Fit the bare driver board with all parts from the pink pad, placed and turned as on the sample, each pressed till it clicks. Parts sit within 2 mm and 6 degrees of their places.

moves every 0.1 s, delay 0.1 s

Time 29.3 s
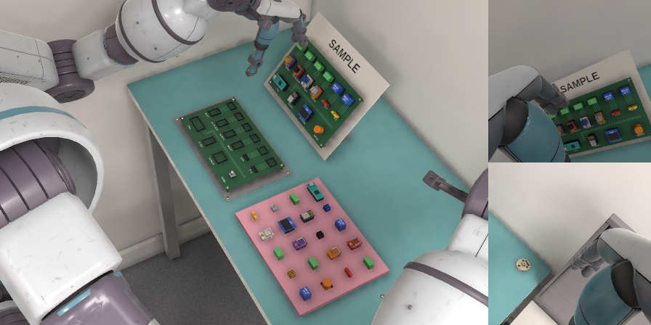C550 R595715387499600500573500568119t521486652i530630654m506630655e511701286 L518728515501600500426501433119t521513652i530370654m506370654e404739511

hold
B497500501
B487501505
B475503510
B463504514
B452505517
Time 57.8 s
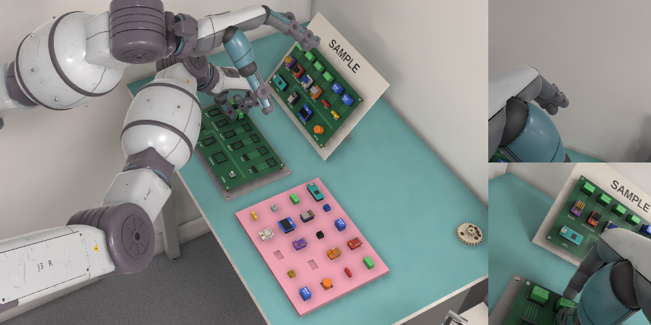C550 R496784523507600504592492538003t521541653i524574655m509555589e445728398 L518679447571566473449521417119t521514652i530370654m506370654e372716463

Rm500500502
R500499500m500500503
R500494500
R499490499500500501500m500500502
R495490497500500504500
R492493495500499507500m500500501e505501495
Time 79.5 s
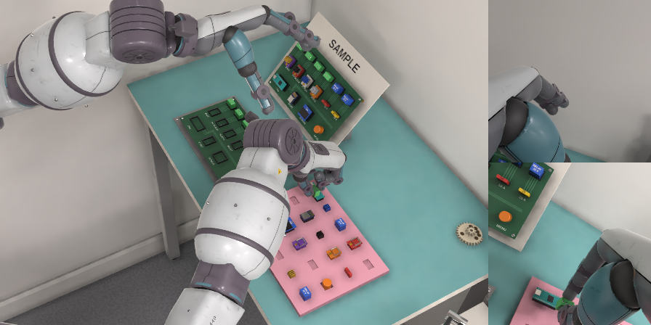C550 R535776462499600501592500539000t522543653i524572655m509554588e470737345 L518679447571566473449521417119t521514652i530370654m506370654e372716463

R469500545
R470500544e487496538
R470500544e487494538
R471500544e485494538
R472503542e484494537
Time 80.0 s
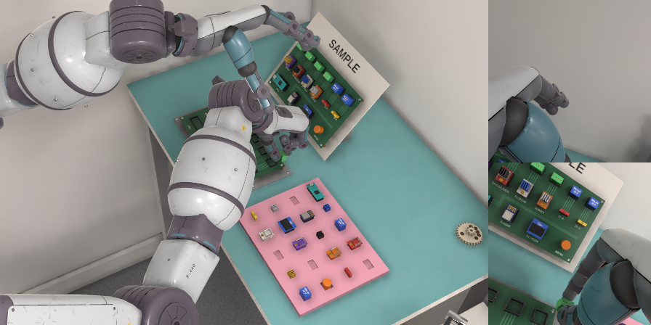C550 R519776487499600501592501539000t522543653i524572655m509554588e463735367 L518679447571566473449521417119t521514652i530370654m506370654e372716463

R476503535
R481502528
R487506518
R493507511
R497505504
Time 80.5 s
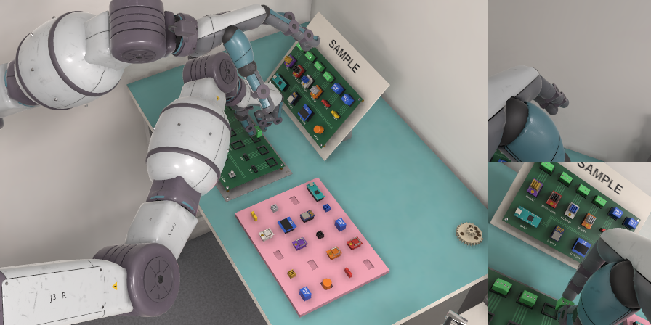C550 R507778505499600501592501539000t522543653i524572655m509554588e455732382 L518679447571566473449521417119t521514652i530370654m506370654e372716463

R499502501
hold
hold
R498504500502501497500
R497508500503501494500
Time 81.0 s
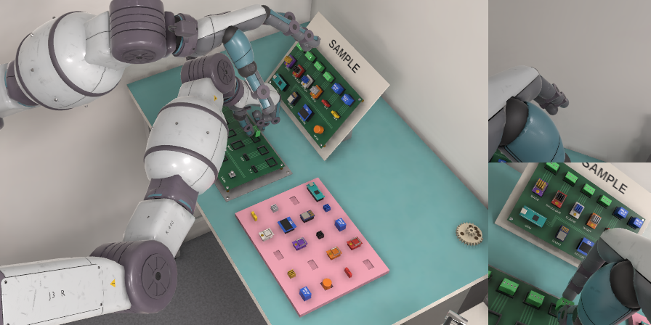C550 R506779506499600502592500539000t522543653i524572655m509554588e454732383 L518679447571566473449521417119t521514652i530370654m506370654e372716463

R497508499502501495500
R500504500
R500504500
R500505500
R500504500
